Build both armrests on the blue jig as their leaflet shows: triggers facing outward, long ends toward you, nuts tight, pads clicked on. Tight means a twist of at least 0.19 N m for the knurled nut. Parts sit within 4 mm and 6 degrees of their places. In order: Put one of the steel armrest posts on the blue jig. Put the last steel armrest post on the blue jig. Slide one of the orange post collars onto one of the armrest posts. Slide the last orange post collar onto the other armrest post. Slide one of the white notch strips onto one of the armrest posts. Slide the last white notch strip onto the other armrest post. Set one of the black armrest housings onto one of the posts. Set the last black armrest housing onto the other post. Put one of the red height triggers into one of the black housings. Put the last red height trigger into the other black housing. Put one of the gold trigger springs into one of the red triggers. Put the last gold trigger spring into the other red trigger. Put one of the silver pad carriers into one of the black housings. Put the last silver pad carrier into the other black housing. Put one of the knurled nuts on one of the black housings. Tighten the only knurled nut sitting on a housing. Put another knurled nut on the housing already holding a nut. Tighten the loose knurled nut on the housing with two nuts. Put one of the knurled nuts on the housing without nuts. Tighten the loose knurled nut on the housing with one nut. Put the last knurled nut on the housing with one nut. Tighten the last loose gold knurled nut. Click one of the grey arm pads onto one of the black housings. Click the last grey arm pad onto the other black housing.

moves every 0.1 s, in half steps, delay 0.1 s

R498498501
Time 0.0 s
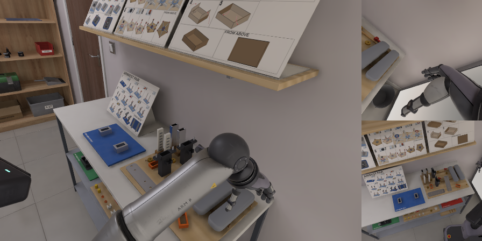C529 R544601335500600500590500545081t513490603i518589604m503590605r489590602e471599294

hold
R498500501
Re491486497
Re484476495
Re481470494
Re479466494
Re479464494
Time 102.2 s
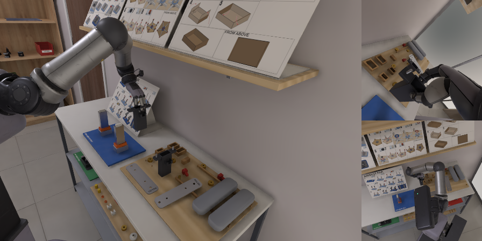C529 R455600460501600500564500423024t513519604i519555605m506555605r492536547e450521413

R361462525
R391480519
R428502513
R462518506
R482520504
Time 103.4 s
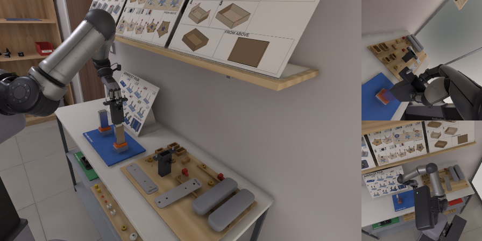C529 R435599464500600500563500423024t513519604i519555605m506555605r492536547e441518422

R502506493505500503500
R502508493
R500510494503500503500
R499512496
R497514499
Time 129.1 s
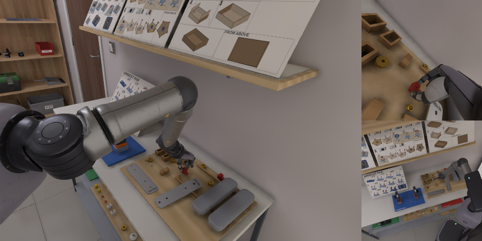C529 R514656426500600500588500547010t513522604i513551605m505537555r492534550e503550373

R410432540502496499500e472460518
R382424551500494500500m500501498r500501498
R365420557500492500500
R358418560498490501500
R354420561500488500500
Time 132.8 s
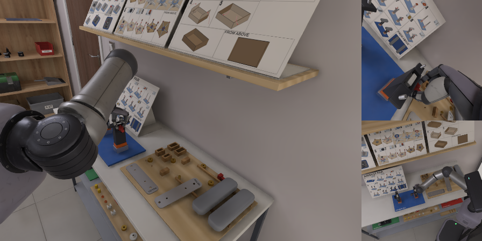C529 R439628459500600498577501564010t513522604i513551605m505538553r492536547e461541396

hold
R497500499t500510498i501491498
R497498499t500503499i500497499
Rt500499500i500501500
R498492501t500498500i500502500
R499474498t500497500i500503500
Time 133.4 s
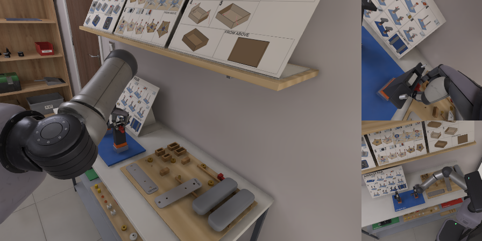C529 R439628459500600498577501564012t513520605i513553606m505538553r492536547e461541396

R501454497t500496500i500504500
R513450494t500489500i500513500m500499504r500499504
R530458488t500492500i500512500m500499503r500498505
R566480476m500500505r500498506
R601500467m500500505r500499505
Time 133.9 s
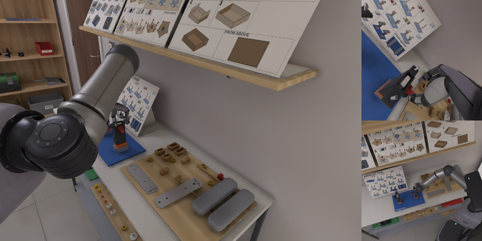C529 R442621459500600498577501564027t513511605i513565606m505537556r492534551e466536393

R633516456m500500505
R652524450m500500504r500500502
R663528446e610500438
R667530445t500501500r500500501e608508433
R667532443e603512428
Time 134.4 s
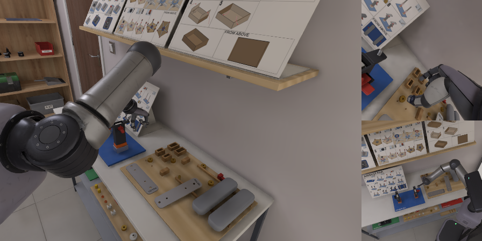C529 R469624450500600498577501564029t513510604i513567606m505537562r492534555e485534383

R667532443e595516424
R667534443e587522425
R667536443e580528423
R666540441501500497500e572532424
R663542440e564538426
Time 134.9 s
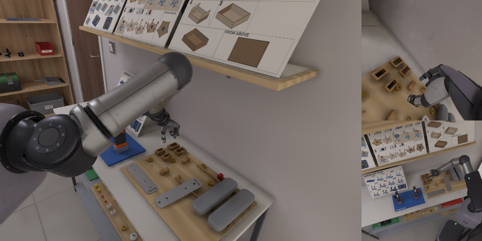C529 R503631439499600498577502564029t513511604i513567606m505537562r492534555e503538368

R663546438501502497500
R660548437
R660552437502502499500
R654554437
R637554442
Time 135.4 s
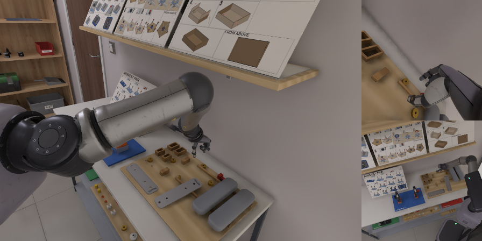C529 R535641427500600499577501563028t513511604i513567606m505537562r492534555e511547357

R613550452e514546491
R573544467
R541538482
R516528492
hold
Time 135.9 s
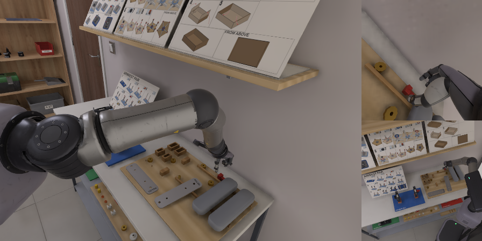C529 R553651420500600500577501563028t513511604i513567606m505537562r492534555e513554357

hold
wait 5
R496498499
hold
hold
hold
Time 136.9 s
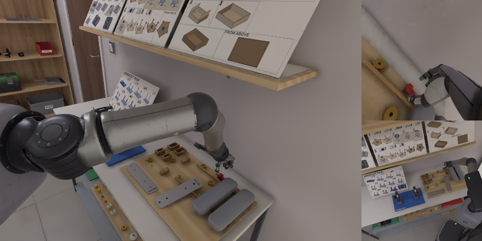C529 R553652420500600500577500563028t513511604i513567606m505537562r492534555e513555357

R498508501t500504500i500495500
R498518501t500505500
R497528499i500495500
R497534499t500504500i500494500
R497528499t500504500i500493500
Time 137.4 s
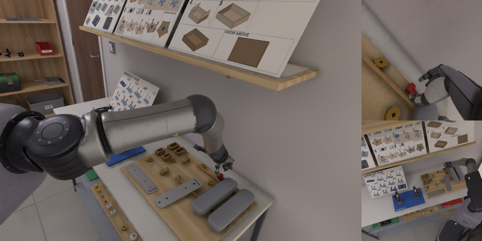C529 R553657420500600500577500563020t513516605i513560606m505537562r492534555e513558358

R497522499t500504500i500493500
Rt499504500i500493500
Rt499504500i500493500
Rt499504500i500493500
Rt500503500i501496500
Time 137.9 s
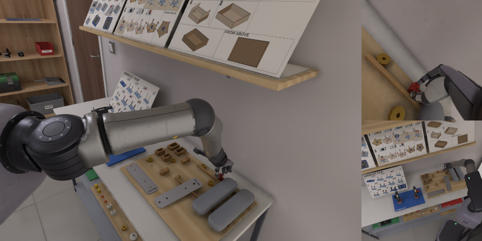C529 R553659420500600500577500563012t513520605i513552606m505537562r492534555e513560359

Rt500505499i501494498
Rt501509498i502490496m500500498r500500498
Rt501513497i502487495m500500497
Ri502489496r500500497
Rt501514497i502488496m500500497
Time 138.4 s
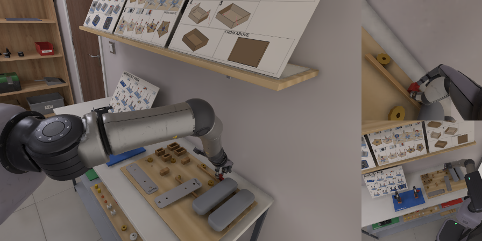C529 R553659420500600500577500563011t513520605i514550606m505537559r492534553e513560359

Rr500500498
R500498500m500500497r500500498
R500488500
R498474501500504500500m500500498r500500498
R487462504502516499500m500500498r500500498
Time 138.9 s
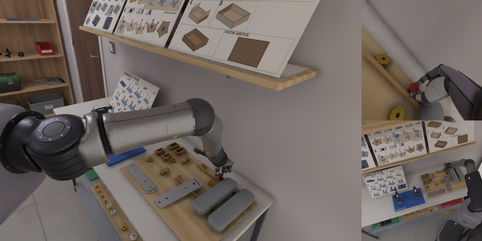C529 R553658420500600500578500563011t513521605i514550606m505537556r492534551e513559359

R471454507502534499500
R446454514500554500500m500500498r500501498
R425454521500570500500
R403462526500582500500
R391470527498588501500
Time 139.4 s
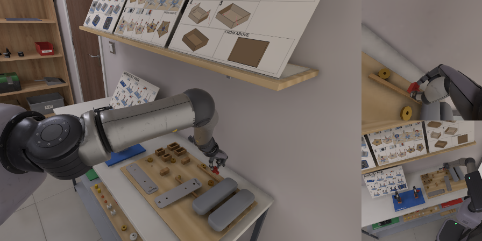C529 R543649423500600501595500532011t513521605i514550606m506537554r492535548e510552362

R389478526497586499500t502513497i501488496m500501499r500501499
R394484522497580499500
R411488519498566501500
R429490515498550501500
R454492509500530500500
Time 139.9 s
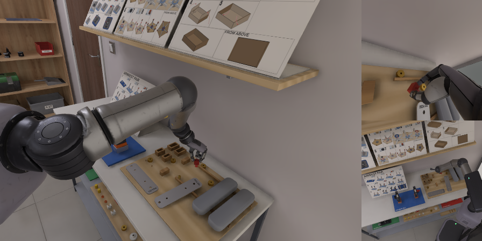C529 R525646428500600500598500481011t513521605i513550606m506538553r492536547e501551376

R474494504500516500500
hold
hold
hold
hold
B502502500
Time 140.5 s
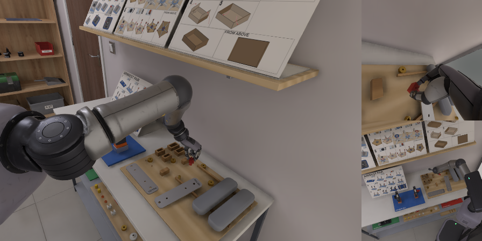C529 R522646429500600500597500474011t513521605i513550606m506538553r492536547e499552378

R499498498 B507508500
B515517500
B523526500
B530534500
B535540500
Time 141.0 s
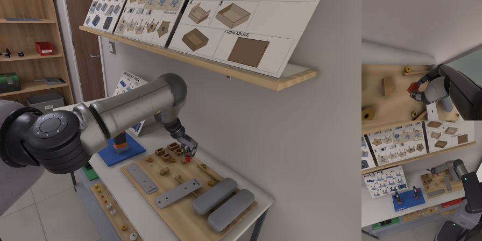C529 R515645437500600500597500475011t513521605i513550606m506538553r492536547e490552388

B539544499
B541547499
Rt501514496 B543549500
B543549500
B540546500
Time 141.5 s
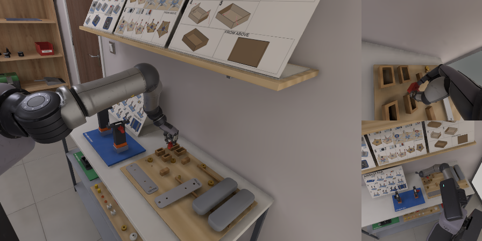C529 R493645462500600500597500474011t513521605i513550606m506538553r492536547e468552414

B536542500
B532536500
B526530500
B519522500
B512513500
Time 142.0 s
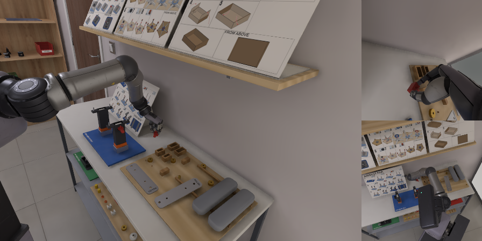C529 R476646483500600500597500474011t514521605i513550606m506538553r492536547e453552432

hold
hold
hold
hold
Rt500513497
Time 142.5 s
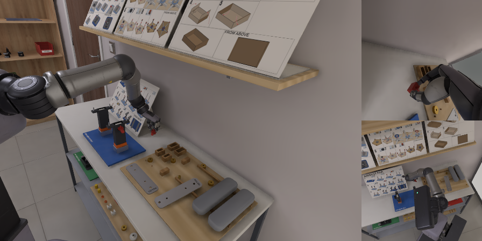C529 R475646484500600500597500474011t514521605i513550606m506538553r492536547e452552434

hold
hold
hold
R480492502500512500500
R461484509500528500500
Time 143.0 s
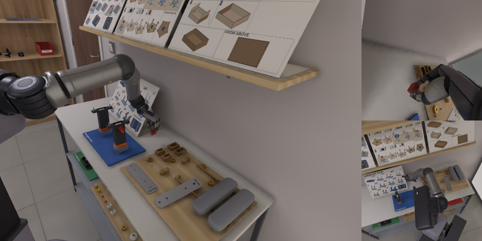C529 R474646485500600500597500474011t513521605i513550606m506538553r492536547e452552434

R435474515500550500500
R420466518500568500500
R405460519500582500500
R398456517500590500500
R394452516500594500500
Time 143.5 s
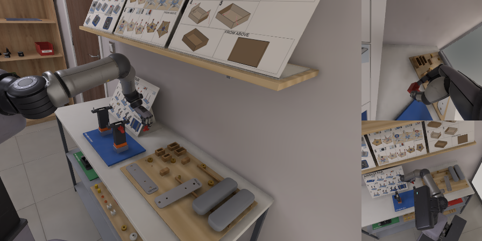C529 R461640488500600500579500439011t513521605i513550606m506538553r492536547e444553442

R393448514498596501500
R391442513499596503500
R390438511499596503500
R388432512501594502500
R387430514500594500500
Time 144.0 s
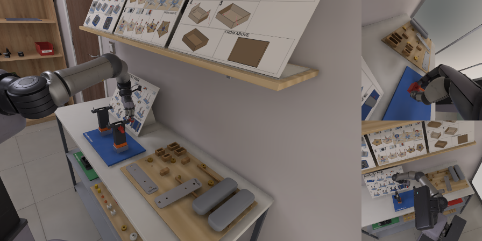C529 R440630491500600501525501403011t513521605i513550606m506538553r492536547e436554447

R382430520498594501500
R378436526498594501500
R377448536499594503500
R378460545501592502500
R386476550501588502500e473518515
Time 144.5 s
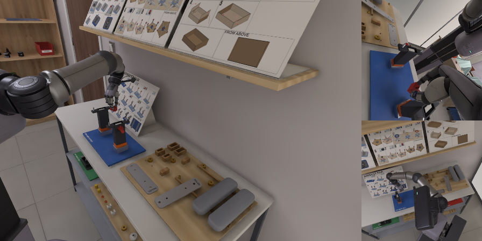C529 R417618497500600501462501407011t513521605i513550606m506538553r492536547e430553450

R399492550500580500500e478528511
R423514540500562500500e487540511
R448532528500542500500e493542504
R473540513501524502500
R487538506
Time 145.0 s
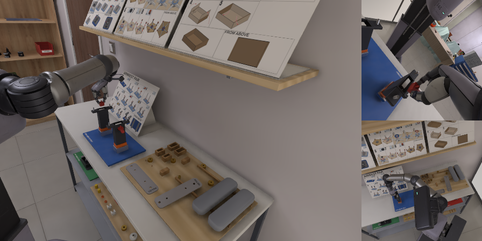C529 R401619505500600500426500433011t513521605i513550606m506538553r492536547e427559452

R494528502
R497516499
hold
hold
hold
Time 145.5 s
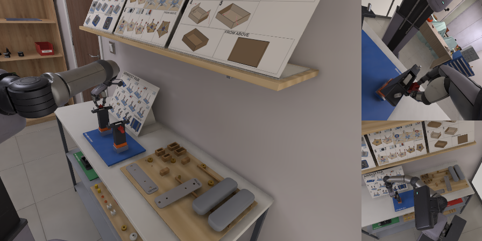C529 R400623506500600500424500435011t513521605i513550606m506538553r492536547e427562453

hold
R497498499
hold
R496500495501504497500
R495502491501508496500
R495504491e518498490
Re515510493
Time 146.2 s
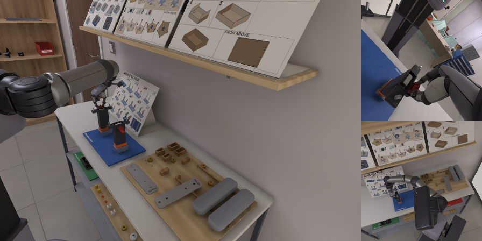C529 R400624505501600501422501437011t513521605i513550606m506538553r492536547e428561452

R496504495
R497506497
R499508498
R499508498
R497508499
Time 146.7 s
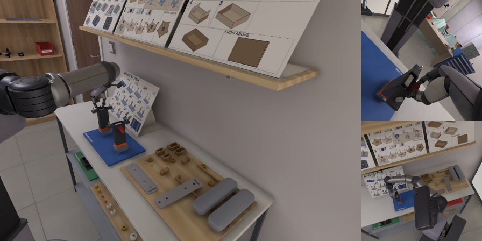C529 R400625505501600501422501438011t513521605i513550606m506538553r492536547e429563452

R497508499
R497508499
R499508498
R499506498
hold
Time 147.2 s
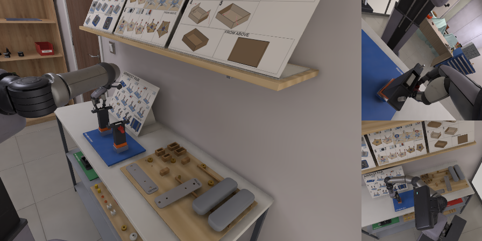C529 R400627505501600501422501438011t513521605i513550606m506538553r492536547e429564452

hold
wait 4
R499498496
hold
hold
hold
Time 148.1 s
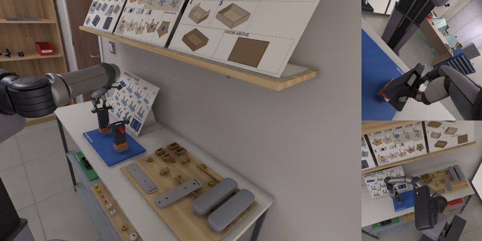C529 R400628504501600501422501438011t513521605i513550606m506538553r492536547e429564452

hold
Rt501507498i501494498
R497496499t501500500i500499500
Rt500498500i500501500
R497490499t500497500i500503500
R497470497t500497500i500504500
R497448497t500493500i500511500m500500502r500499502
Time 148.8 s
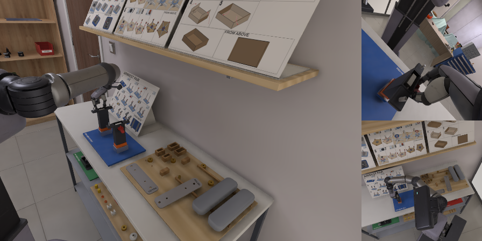C529 R400627504501600501422501438015t513518605i513553606m506538553r492536547e429564452

R497430497t500496500i500510499m500499505r500499504
R497428497t500499500i500507499m500499503r500499504
R497444499t500502500m500499506r500499505
Rr500499505
Rm500500505
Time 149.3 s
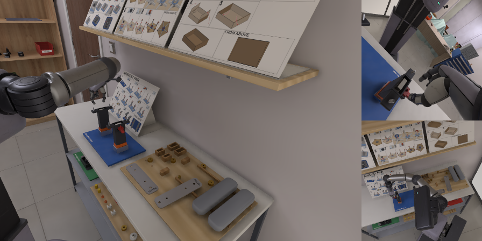C529 R400615504501600501422502438022t513515605i513563605m506537558r492534552e431558451

Ri500499500
hold
hold
B498498500
B492491500
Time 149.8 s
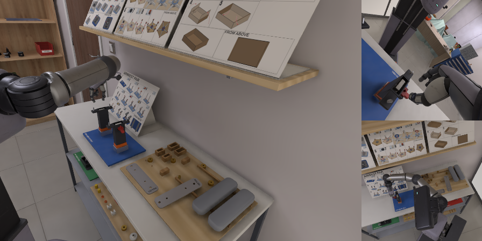C529 R400615504501600500422501438021t513516605i513562605m506537562r492534555e431558450

B483481501
B474472501
B467465501
B462459501
B459455501
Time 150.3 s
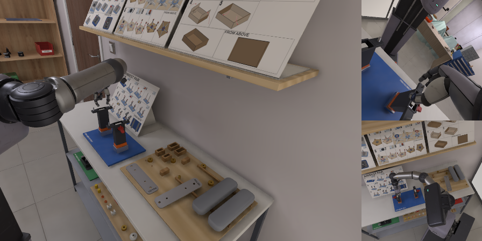C529 R413614487502600501422502438021t513516605i513562605m506537562r492534555e444557434

R499500498 B458454501
B458455501
B461458501
B466464501
B473471500
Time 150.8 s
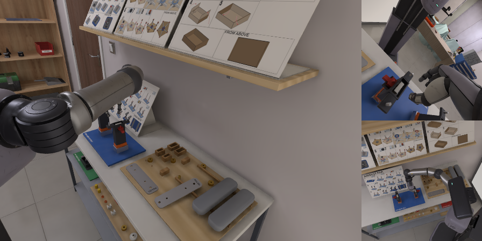C529 R433614462501600501422501437021t513516605i513562605m506537562r492534555e464558409

B481479500
B490489500
hold
hold
hold
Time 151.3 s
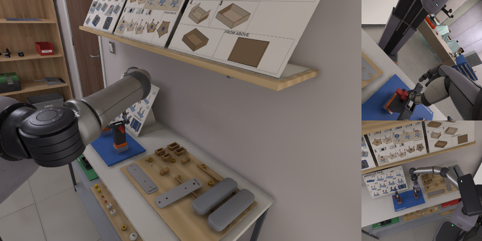C529 R437615457502600501422502437021t513516605i513562605m506537562r492534555e469557403

hold
hold
hold
hold
hold
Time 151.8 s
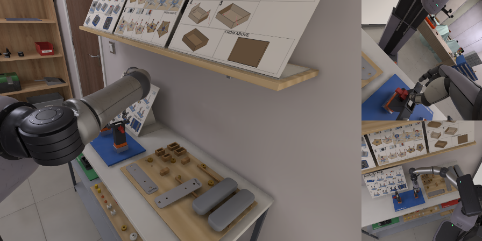C529 R437615457501600501422501437021t513516605i513562605m506537562r492534555e469558403

R514504479t500502500
R534512455t500506499i500495499m500500499r500500499
R560524421t500504500i500497500m500499500r499500500
R581530395
R597538373t500506499i500495499m500500499r500500499
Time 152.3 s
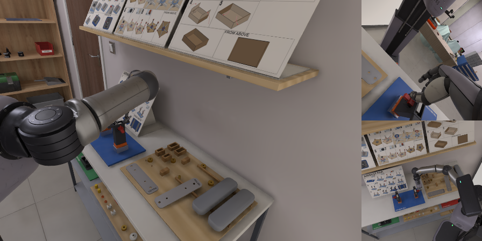C529 R445618448502600501422502437015t513520604i513559605m506536562r491534555e481556396

R604540362t500501500i500499500m500500501r500500501
R605540358t500505499i500496499m499500500r501500500
R606540356498498501500t500498501i500501501m500500501r500500501
R606540356
R605542354498498501500
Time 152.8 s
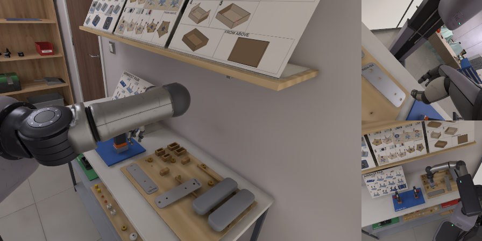C529 R467626420501600501422502437013t513522605i513558605m505536562r492534555e502557371

R605542354
R606542356498498501500
R606542356
R608544355
R608546355
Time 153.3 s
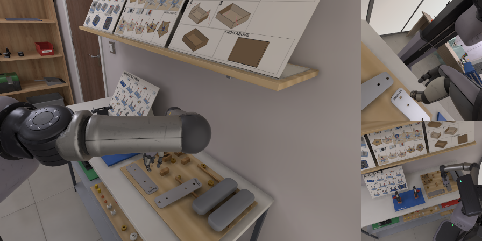C529 R488634392500600501423501437014t513521605i513558605m506536562r491534556e509565340

R608546355498498501500
R609548357e476534382
R611550356
R611552358
R610552361
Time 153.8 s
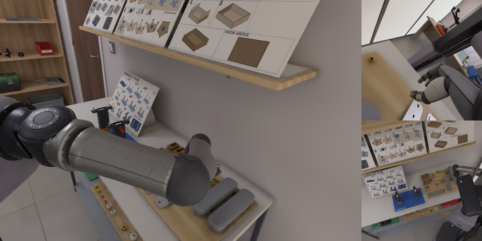C529 R509644364499600501423500436014t513521605i513558605m506536562r491534556e505572317

R598550377
R582546397
R555542431
R530538463497498499500
R512526485
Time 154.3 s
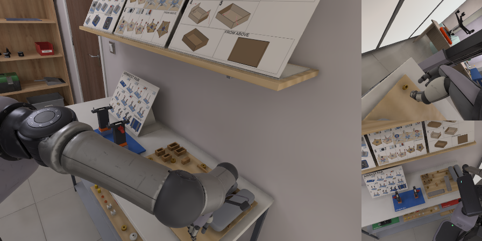C529 R524654346499600501423500436014t513521605i513558605m506536562r491534556e503573312

R503516497
R500506500499500498500
hold
hold
hold
hold
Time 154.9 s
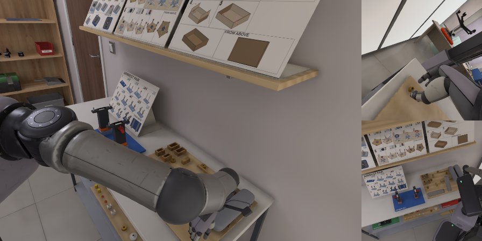C529 R524656345500600500423500436014t513521605i513558605m506536562r491534556e503573313

hold
R499498503
hold
hold
R499498503
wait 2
R499506503t500502500i500498500
R499516503
R499524503
R499528503
R499522503
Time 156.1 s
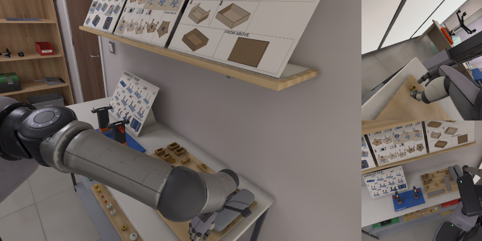C529 R524659346500600500423500436011t513523605i513556605m506536562r491534556e504574315

R498516501
R498508501
hold
hold
hold
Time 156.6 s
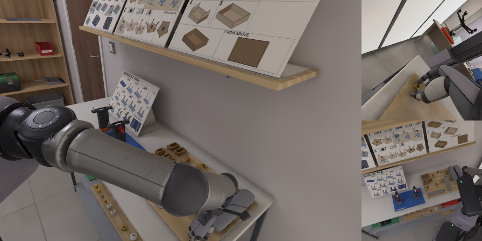C529 R524662345500600500423500436011t513523605i513556605m506536562r491534556e505574317

R500500500t500505500i500496500
Rt500506500i500495500
Rt500506500i500495500
Rt499507500i500494500
Rt500507499i501494500
Rt500508499i501494500
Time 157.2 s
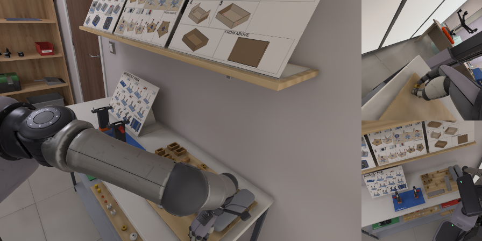C529 R525661346500600500423500436002t513529606i513550606m506536562r491534556e505574317

Rt500506498i501495498
Rt501508497i501493497m500500498r500500498
Rm500500497
Ri501494498r500500497
Rm500500497
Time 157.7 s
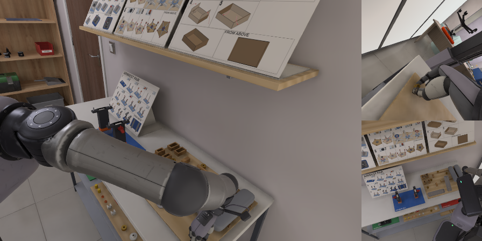C529 R525662345500600500423500436001t513529605i513549606m506537560r491534553e505574317

hold
Rm500500497r500500498
hold
R498498501
R498486501r500501499
R495470504
R480460523
R461454549
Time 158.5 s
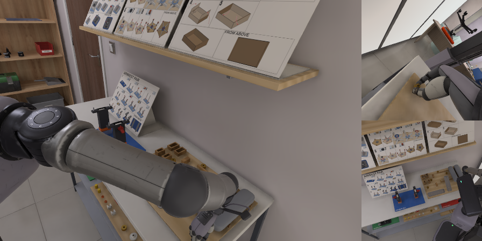C529 R524659346500600500423500436001t513530605i513550606m506537556r491534550e504574315

R438452579
R421448604
R409446621
R403446629
R400446632
